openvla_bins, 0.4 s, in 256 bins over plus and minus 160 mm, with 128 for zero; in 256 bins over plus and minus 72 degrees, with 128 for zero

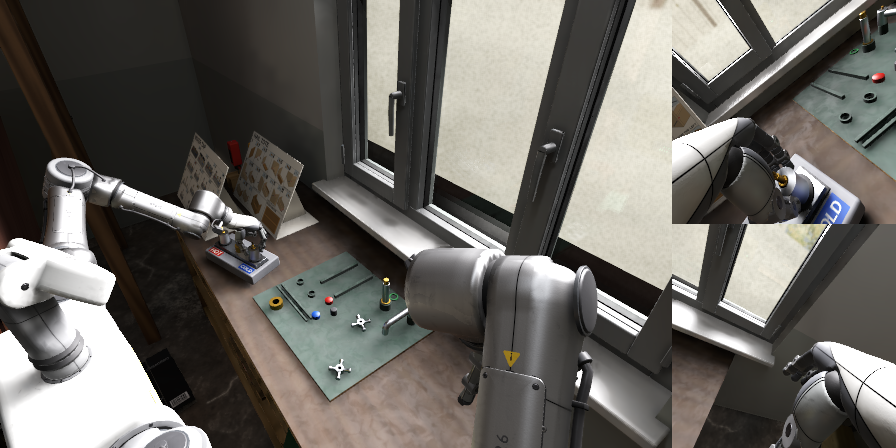R 218 197 513, 5 82 58, 96 -20 20, 104, tips 9 -10 133, 25 112 135, 7 113 135, -11 113 131. L -274 84 1333, 7 82 57, -87 33 -37, 29, tips 15 -26 134, 26 -72 136, 6 -71 135, -11 -46 60. Base. Camera 1690, -5 -82 -57

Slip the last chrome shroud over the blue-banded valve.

128 128 128 128 128 128 255 128 128 128 128 128 128 128 128 128 128 128 128 128 129 129 128 128 128 35 129 135 129 128 125 129 128 124 129 128 128 128 128 128 128
